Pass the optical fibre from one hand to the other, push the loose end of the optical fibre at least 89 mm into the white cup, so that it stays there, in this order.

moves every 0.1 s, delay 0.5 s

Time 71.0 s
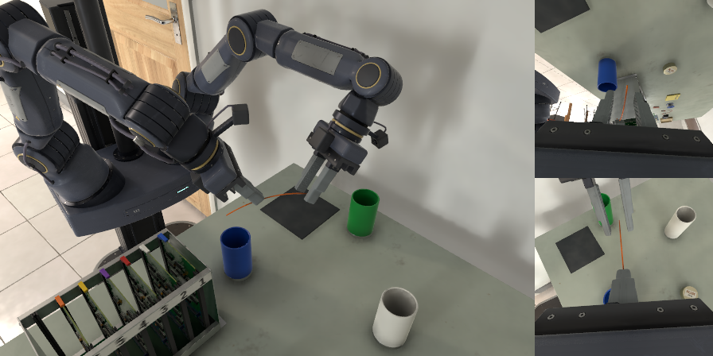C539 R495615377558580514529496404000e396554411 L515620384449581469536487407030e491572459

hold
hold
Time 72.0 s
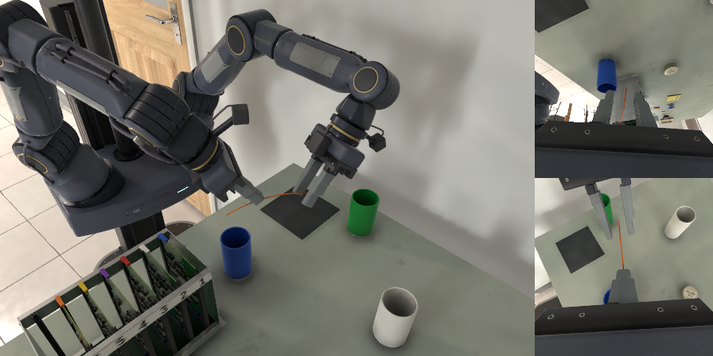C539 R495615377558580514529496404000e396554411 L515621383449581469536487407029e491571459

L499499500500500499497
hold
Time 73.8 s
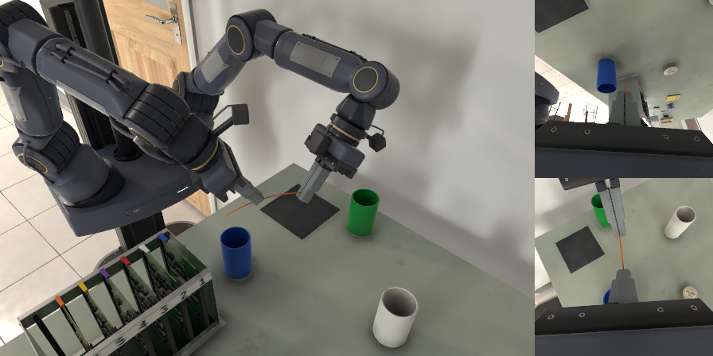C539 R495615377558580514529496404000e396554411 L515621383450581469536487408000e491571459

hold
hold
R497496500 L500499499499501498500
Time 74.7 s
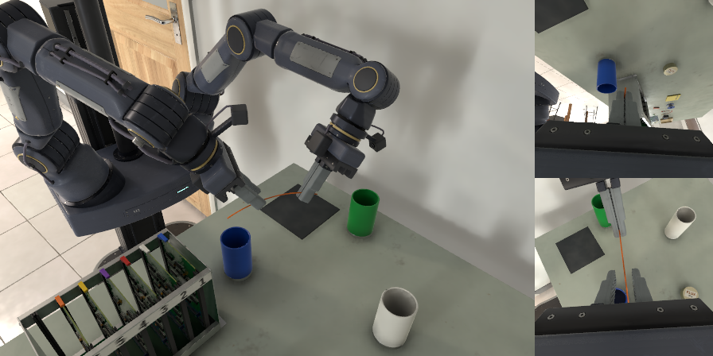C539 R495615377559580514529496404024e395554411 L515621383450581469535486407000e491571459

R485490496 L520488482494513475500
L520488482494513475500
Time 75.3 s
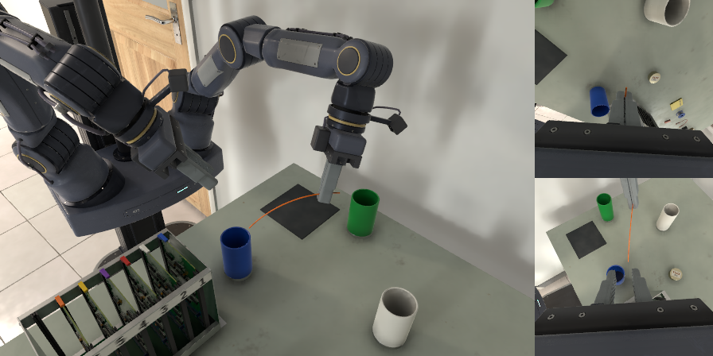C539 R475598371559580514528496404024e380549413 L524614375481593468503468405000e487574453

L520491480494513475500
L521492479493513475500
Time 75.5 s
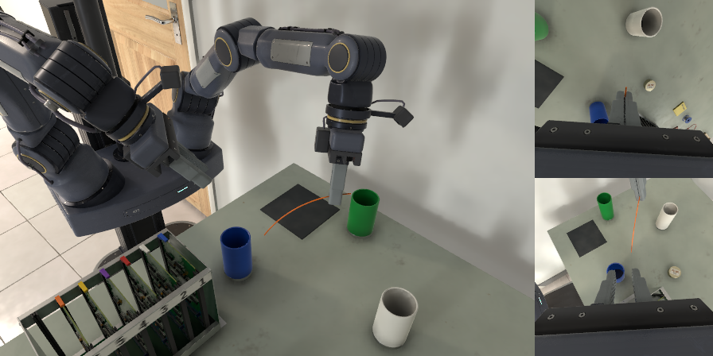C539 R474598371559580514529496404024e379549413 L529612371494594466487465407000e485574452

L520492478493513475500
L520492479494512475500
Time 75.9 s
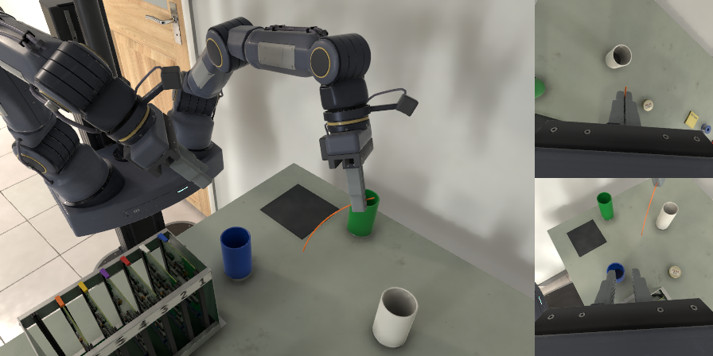C539 R474598371559580514529496404024e379549413 L537608362520588456458467416000e481573450

L517498481495509483500
L514499485497505490500
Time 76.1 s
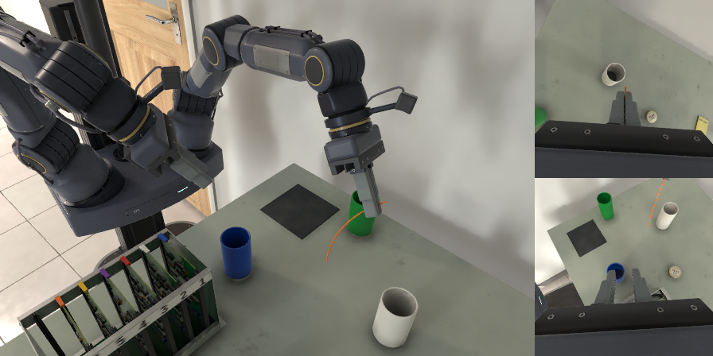C539 R474598371559580514529496404024e379549413 L542606357531581450444473422000e479572450

L508500492498502495500
R499499501
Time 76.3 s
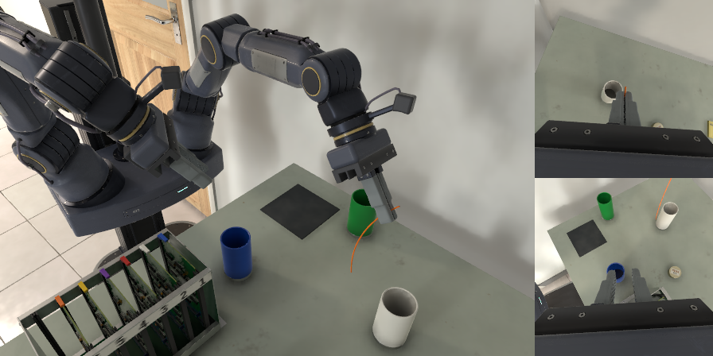C539 R474598371559580514529496404024e379549413 L546605352540572443433481429000e478572450

L499498501
L499498501500500500500
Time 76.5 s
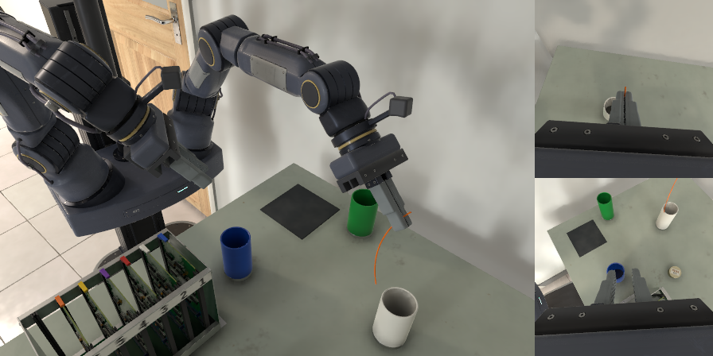C539 R474598371559580514529496404024e379549413 L550604347545562436424490436000e478572449

hold
L500502501
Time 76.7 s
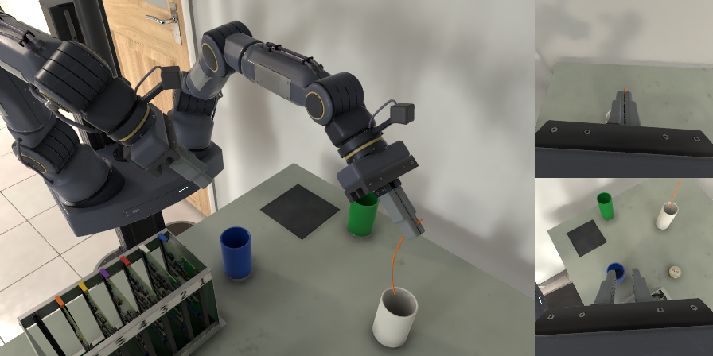C539 R474598371559580514529496404024e379549413 L553604344547557433421495439000e480575447

L501508501
L503518501
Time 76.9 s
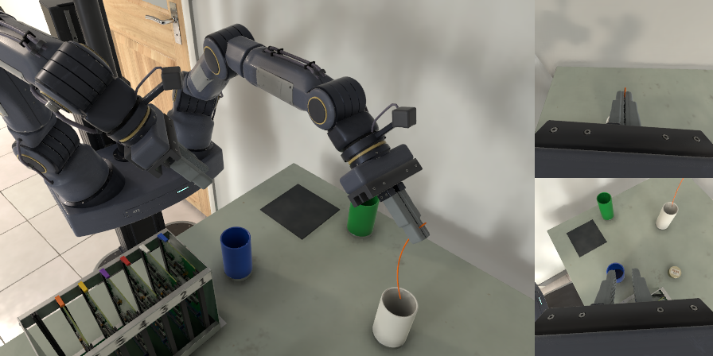C539 R474598371559580514529496404024e379549413 L554604343548556432420496440000e480575447

L503527500
L503533499
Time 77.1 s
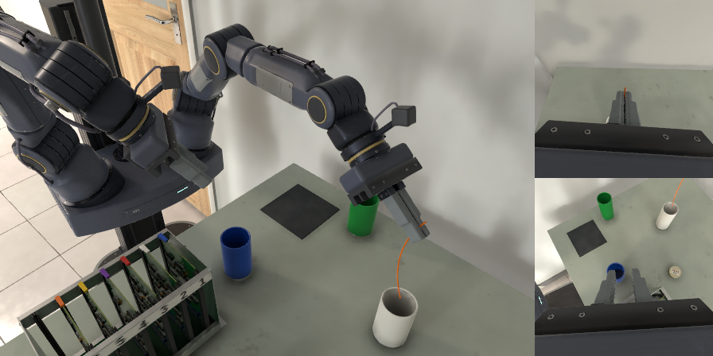C539 R474598371559580514529496404024e379549413 L554604343548556432420496440000e480576447

L502533499
L502531500
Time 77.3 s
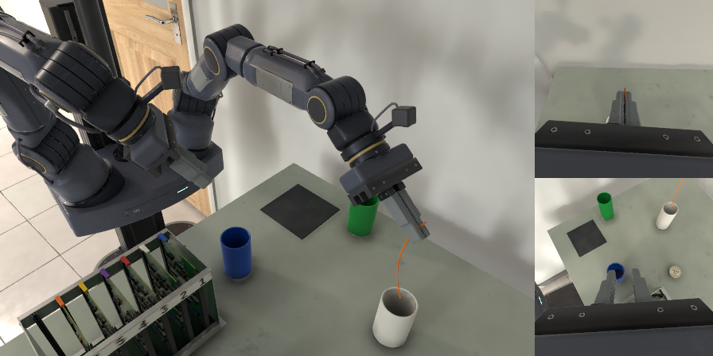C539 R474598371559580514529496404024e379549413 L554604343548556432420496440000e480576447

L501525500
L500520500
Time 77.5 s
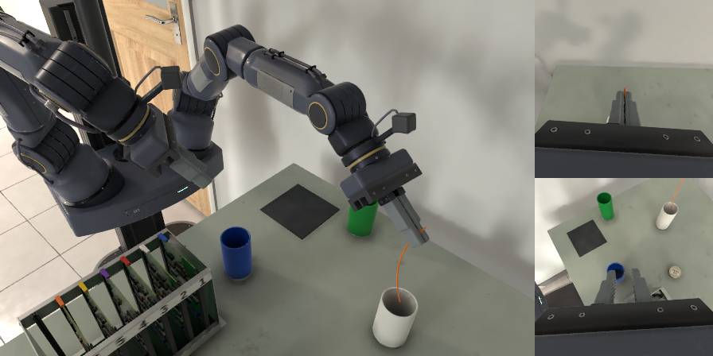C539 R474598371559580514529496404024e379549413 L554608343548556432420496440000e480576446

L499516500
L499512501
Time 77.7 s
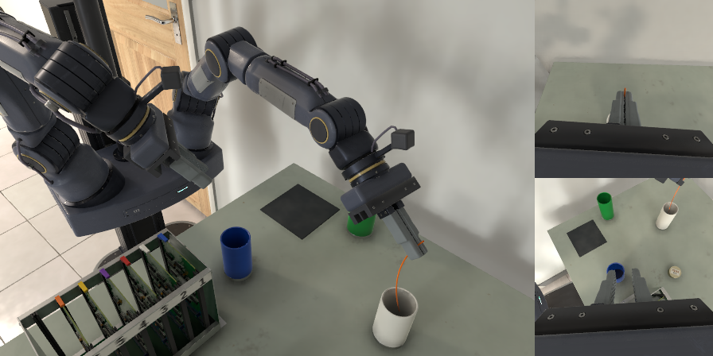C539 R474598371559580514529496404024e379549413 L555614342548556432420496440000e481577446

L499508501
L499506501
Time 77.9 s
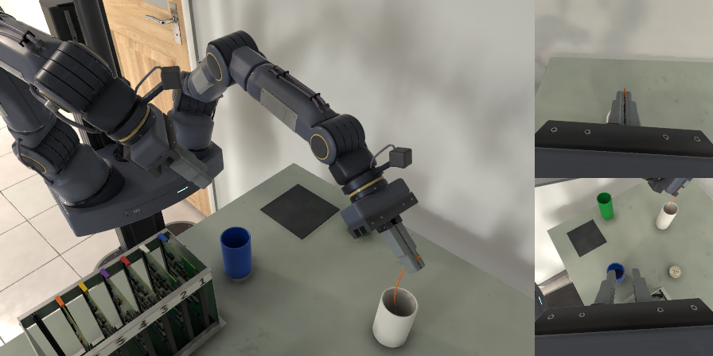C539 R474598371559580514529496404024e379549413 L556621342548556433420496440000e481579445

hold
L500500501
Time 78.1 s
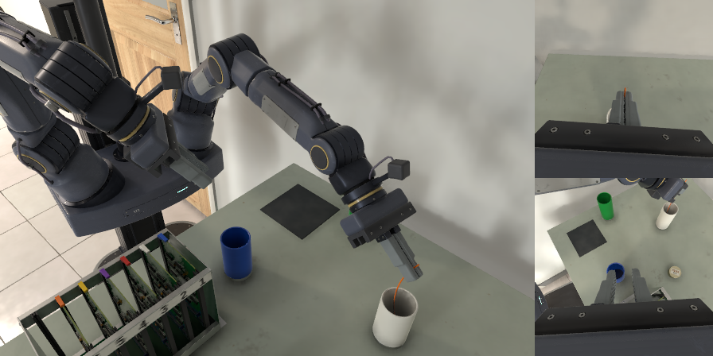C539 R474598371559580514529496404024e379549413 L556626342548556432420496440000e482580444

hold
hold
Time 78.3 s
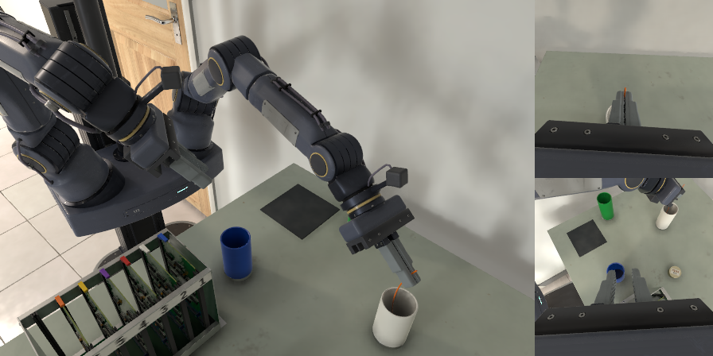C539 R474598371559580514529496404024e379549413 L556629342548556432420496440000e482580444

hold
hold
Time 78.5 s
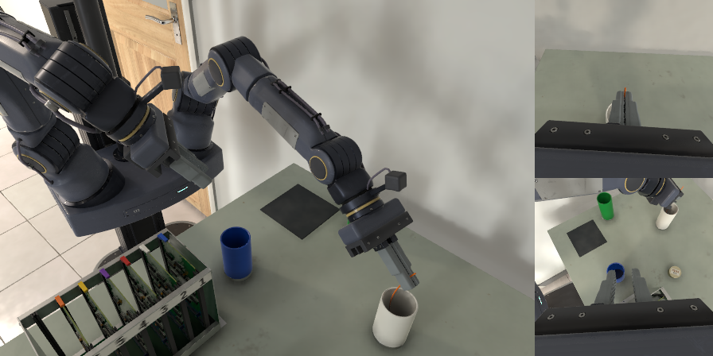C539 R474598371559580514529496404024e379549413 L556630342548556432420496440000e482581444

hold
L500499501
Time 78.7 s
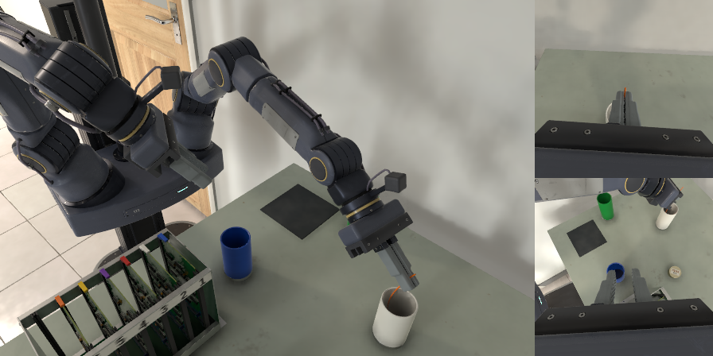C539 R474598371559580514529496404024e379549413 L556631342548556432420496440000e482581444

hold
L500499501
hold
L500499501500500500536
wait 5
L499498502
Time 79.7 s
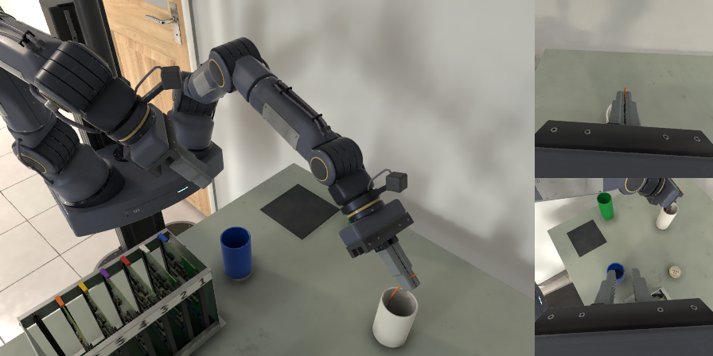C539 R474598371559580514529496404024e379549413 L556631342548556433420496440000e482581444

L495493507
L489485515
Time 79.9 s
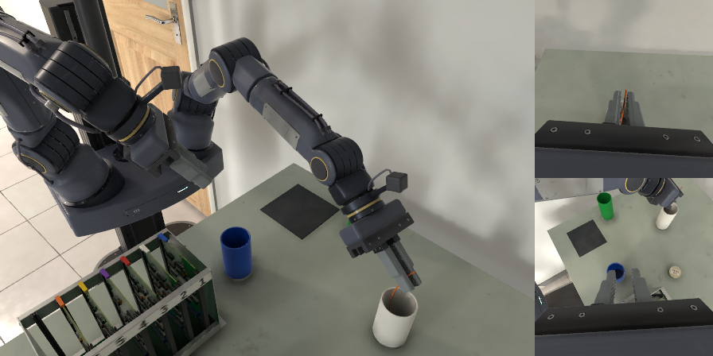C539 R474598371559580514529496404024e379549413 L556631342548556433420496440015e483581444

L483474524
L478464530
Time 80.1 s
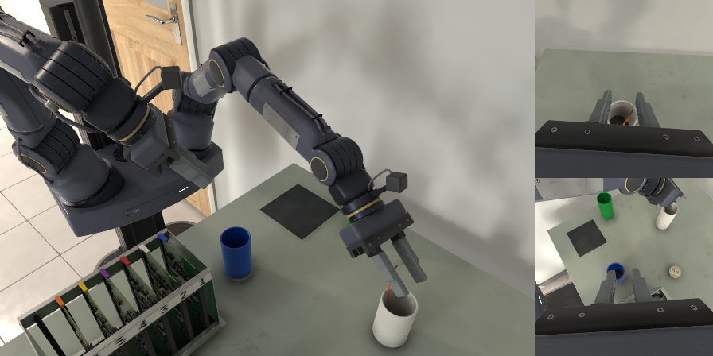C539 R474598371559580514529496404024e379549413 L556631342548556433420496440036e483581444

L480463527
L484468521
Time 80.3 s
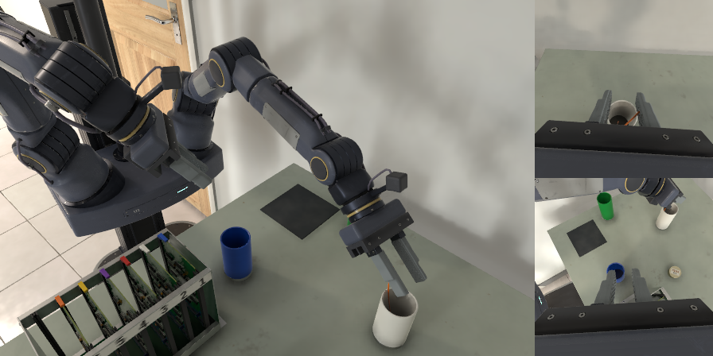C539 R474598371559580514529496404024e379549413 L556631342548556433420496440036e482581444

L491481513
hold
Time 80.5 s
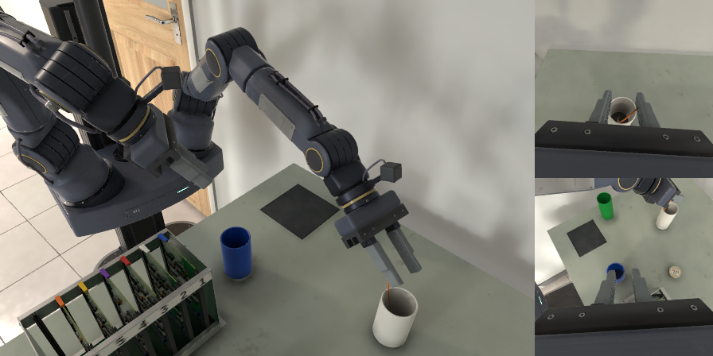C539 R474598371559580514529496404024e379549413 L553627346548556432420496440036e481577446

hold
hold
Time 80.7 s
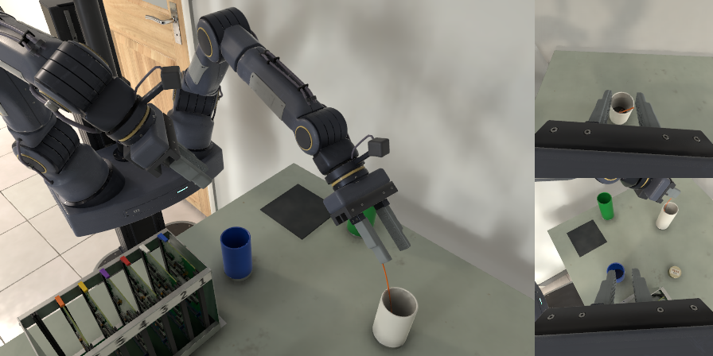C539 R474598371559580514529496404024e379549413 L549619352548556432420496440036e477569452

hold
hold
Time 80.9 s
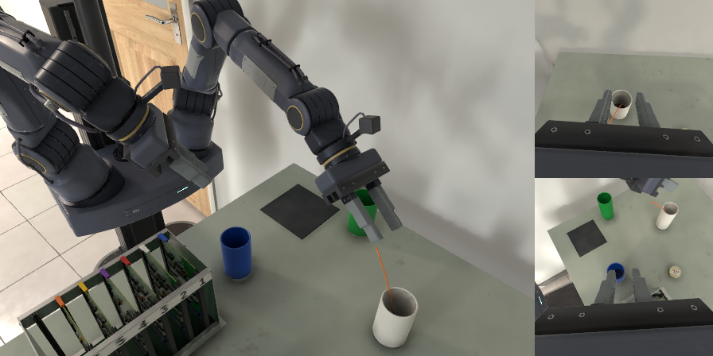C539 R474598371559580514529496404024e379549413 L546613356548556432420496440036e474563457

hold
hold
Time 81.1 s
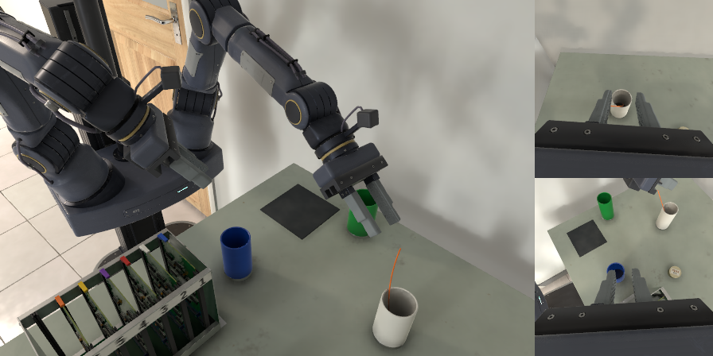C539 R474598371559580514529496404024e379549413 L546613356548556432420496440036e473562458

hold
hold
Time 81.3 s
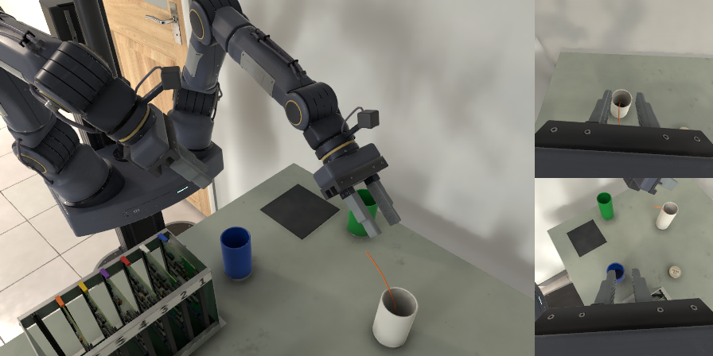C539 R474598371559580514529496404024e379549413 L546613356548556433420496440036e473562458

hold
hold
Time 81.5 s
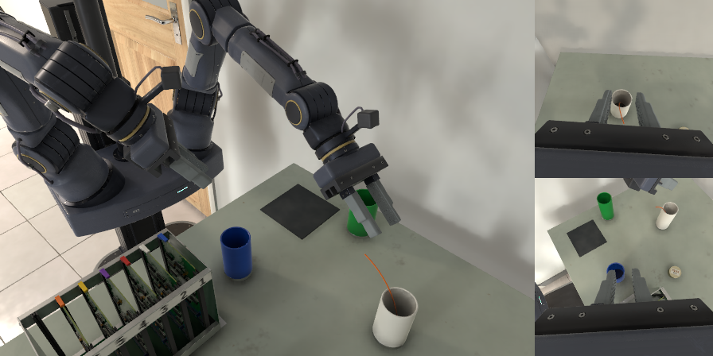C539 R474598371559580514529496404024e379549413 L546613356548556433420496440036e473562458

hold
hold
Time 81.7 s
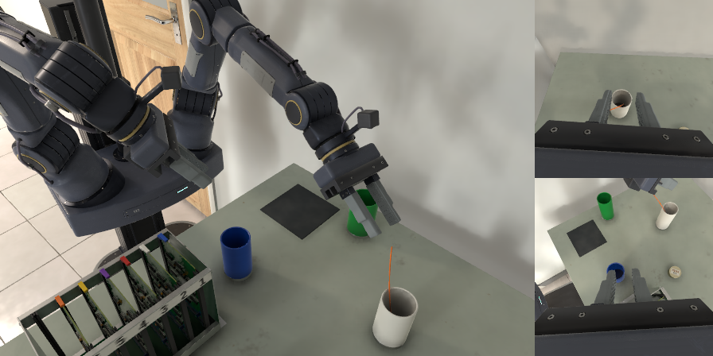C539 R474598371559580514529496404024e379549413 L546613356548556433420496440036e473562458

hold
hold
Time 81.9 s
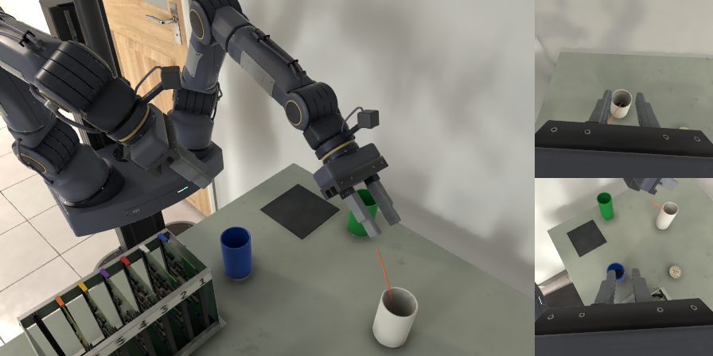C539 R474598371559580514529496404024e379549413 L546613356548556433420496440036e473562458

hold
hold
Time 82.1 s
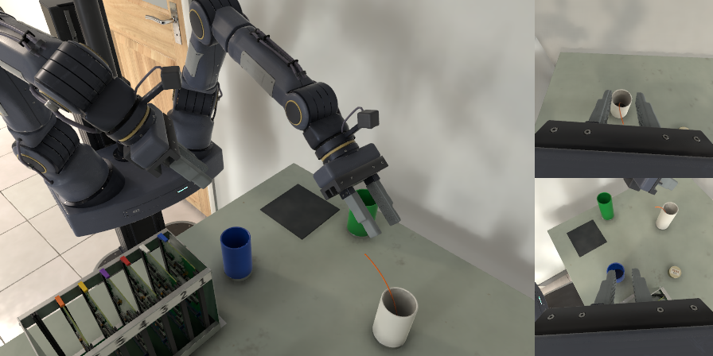C539 R474598371559580514529496404024e379549413 L546613356548556433420496440036e473562458

hold
hold
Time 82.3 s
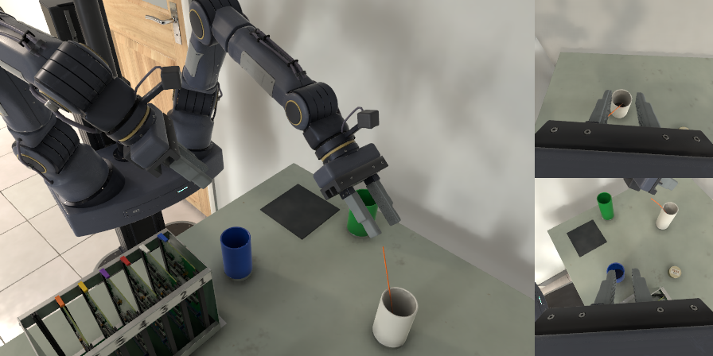C539 R474598371559580514529496404024e379549413 L546613356548556433420496440036e473562458

hold
hold
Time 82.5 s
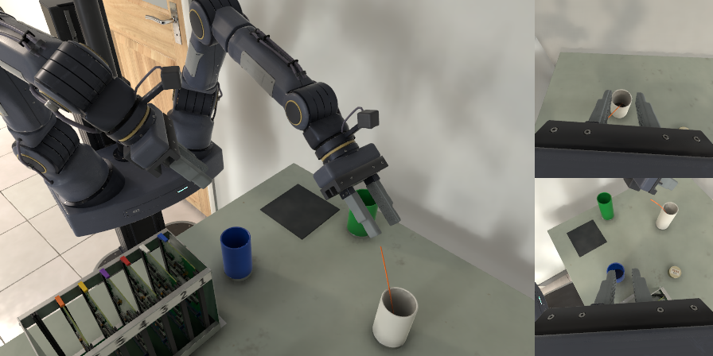C539 R474598371559580514529496404024e379549413 L546613356548556433420496440036e473562458

hold
hold
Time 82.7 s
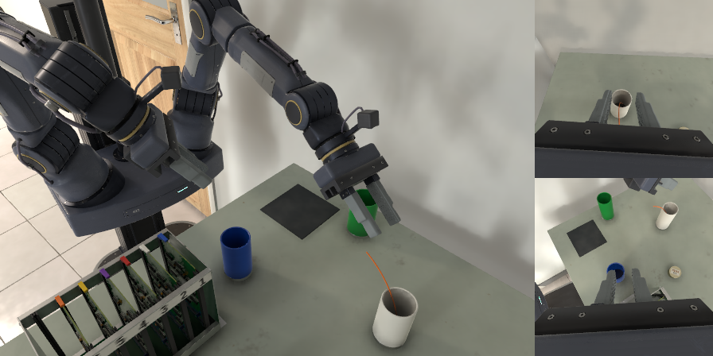C539 R474598371559580514529496404024e379549413 L546613356548556433420496440036e473562458

hold
hold
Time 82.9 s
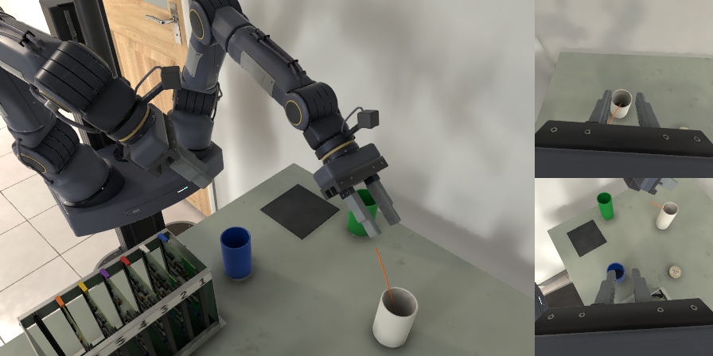C539 R474598371559580514529496404024e379549413 L546613356548556433420496440036e473562458

hold
hold
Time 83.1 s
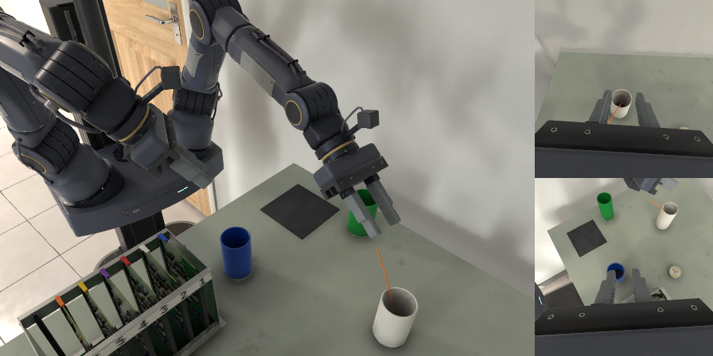C539 R474598371559580514529496404024e379549413 L546613356548556433420496440036e473562458

hold
hold
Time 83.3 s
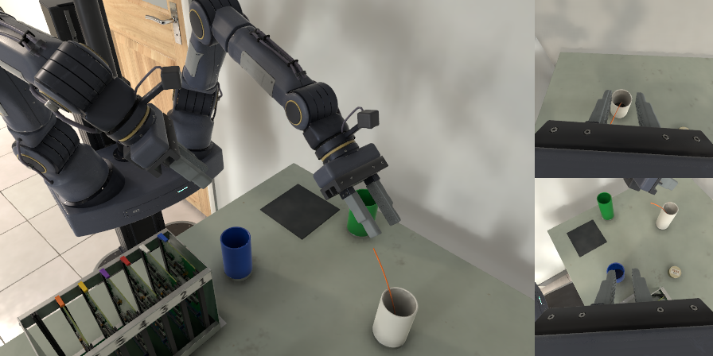C539 R474598371559580514529496404024e379549413 L546613356548556433420496440036e473562458

hold
hold
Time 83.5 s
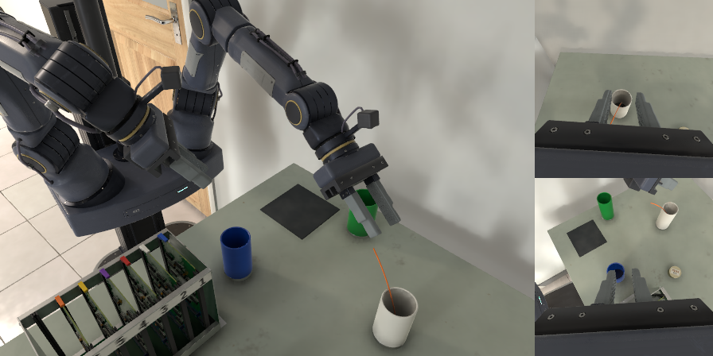C539 R474598371559580514529496404024e379549413 L546613356548556433420496440036e473562458

hold
hold
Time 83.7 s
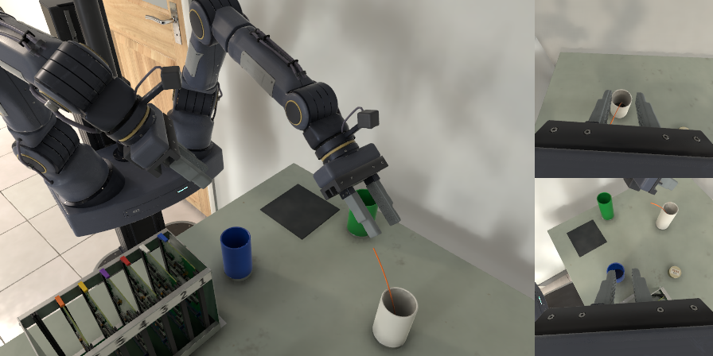C539 R474598371559580514529496404024e379549413 L546613356548556433420496440036e473562458

hold
hold
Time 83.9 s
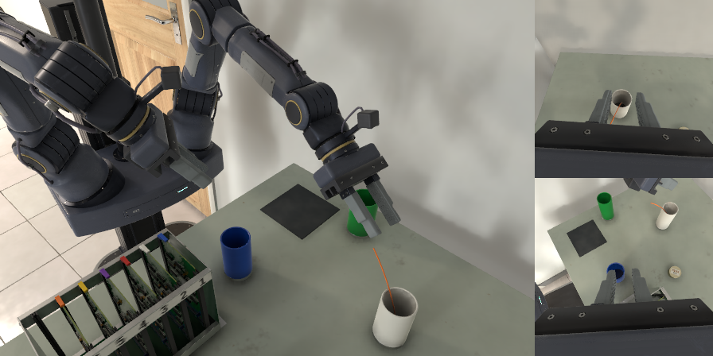C539 R474598371559580514529496404024e379549413 L546613356548556433420496440036e473562458

done
